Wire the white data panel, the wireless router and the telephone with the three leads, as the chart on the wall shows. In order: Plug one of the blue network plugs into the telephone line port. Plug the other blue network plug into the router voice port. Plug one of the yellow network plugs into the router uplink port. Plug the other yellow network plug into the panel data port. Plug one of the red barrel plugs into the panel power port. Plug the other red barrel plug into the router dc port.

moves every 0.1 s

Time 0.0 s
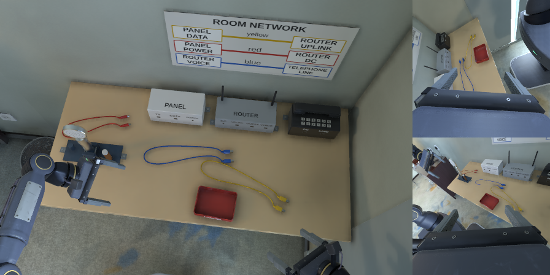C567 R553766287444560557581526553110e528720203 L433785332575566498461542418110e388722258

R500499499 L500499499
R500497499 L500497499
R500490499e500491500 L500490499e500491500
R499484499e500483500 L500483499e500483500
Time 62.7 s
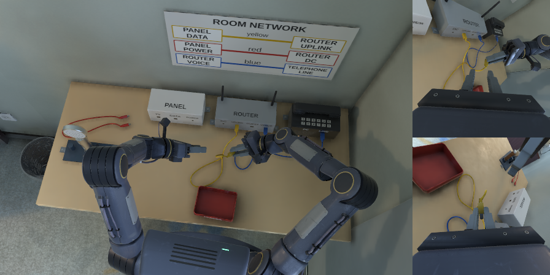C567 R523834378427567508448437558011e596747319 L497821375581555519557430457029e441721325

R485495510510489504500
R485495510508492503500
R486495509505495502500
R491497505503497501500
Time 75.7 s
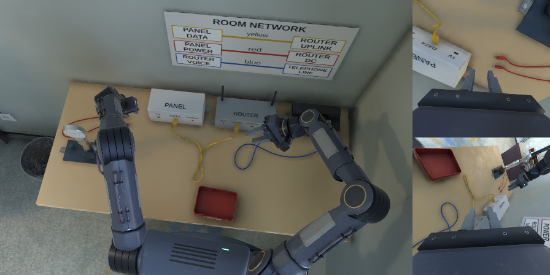C567 R538810382423563506445428542028e600740308 L427842421514596526403519485029e441739347

L490500503500520505500
L490501502500520504500
L490502502500519504500
L491502503501519504500
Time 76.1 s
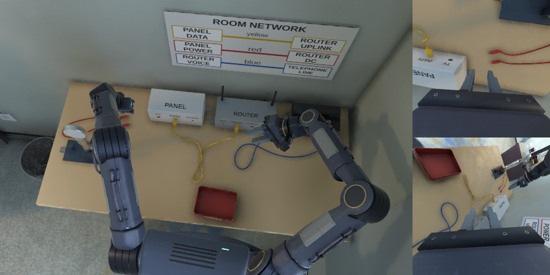C567 R538810382423563506445428542028e600740308 L423842423515597521402512513029e437743348

L491502503501520504500
L492501502500520503500
L492502502500519503500
L492503502500519503500
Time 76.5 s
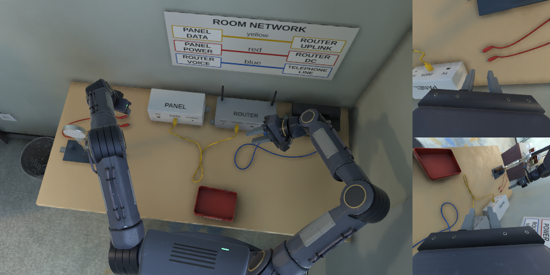C567 R538810382423563506445428542028e600740308 L419843424516597517409508540029e433746350

L492503502500520503500
L493502502501520503500
L493503502501520503500
L494503502500519502500
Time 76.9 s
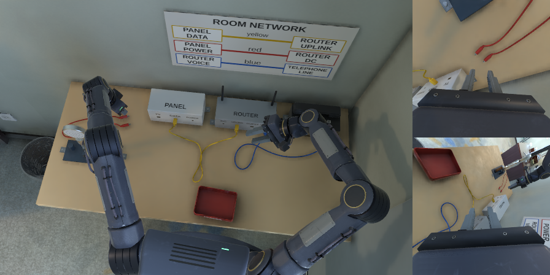C567 R538810382423563506445428542028e600740308 L416845426516598513424503565029e429750352

L494504502500519502500
L494504501501520502500
L494504501501520502500e497513506
L495504501500520502500
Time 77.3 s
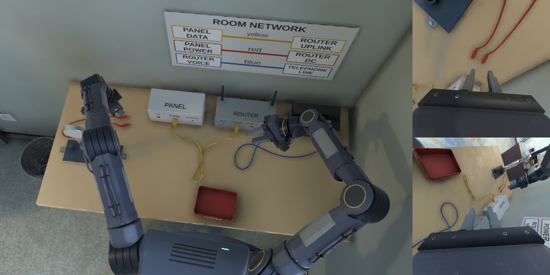C567 R538810382423563506445428542028e600740308 L414847427517598509445501584029e427755354

L495506502500520501500
L495508502501519501500
L495511501501517501500
L497514501500512500500
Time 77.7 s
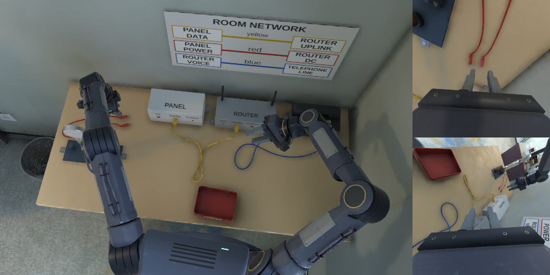C567 R538810382423563506445428542028e600740308 L412850428517598505470500595029e425761356

L498518502500508500500
L499513501
hold
hold
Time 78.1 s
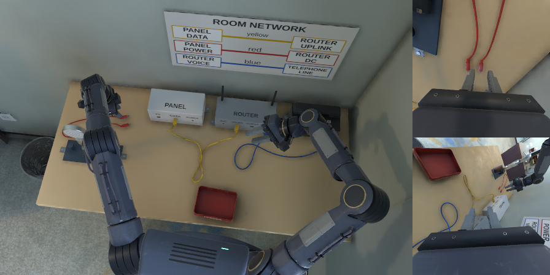C567 R538810382423563506445428542028e600740308 L411856428517598504477501597029e424766358

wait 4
L501499499
hold
hold
hold
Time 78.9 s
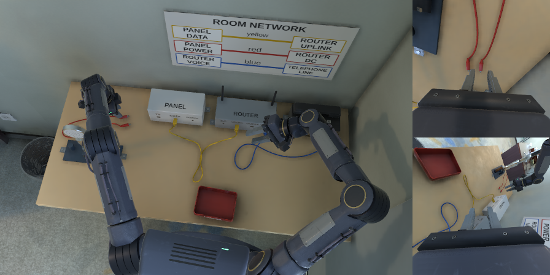C567 R538810382423563506445428542028e600740308 L411855428517598504476500597029e424766358

L502507499
L504516500
L505523500500501500500
L504522500
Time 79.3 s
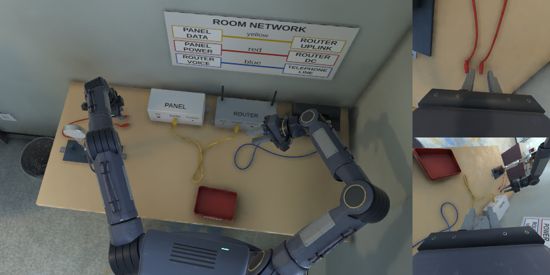C567 R538810382423563506445428542028e600740308 L413862429517598504477500597029e424769359

L504519499
L503513499
L502507499
hold
